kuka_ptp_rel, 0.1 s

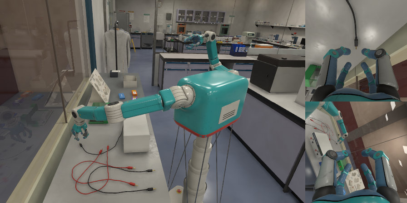R joints 71 52 0 115 114 -71 77, 338 -121 652, 13 97 -21, 95 -6 32, 39, tips 0 -27 123, 26 0 123, 0 26 123, -26 0 123. L joints 38 74 -51 56 96 -56 -63, 491 645 86, 31 -2 -95, -65 73 -22, 40, tips 0 26 123, 26 0 123, 0 -27 123, -27 0 123. Torso joints 565. Base. Camera -576 956 813, 69 -59 -41, -63 -77 5

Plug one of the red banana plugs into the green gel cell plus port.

R: GRIP(40.0)
L: PTP_REL {A1 -0.60, A2 -1.34, A3 0.10, A4 -1.50, A5 -0.10, A6 0.92, A7 -0.97}
L: GRIP(39.3)
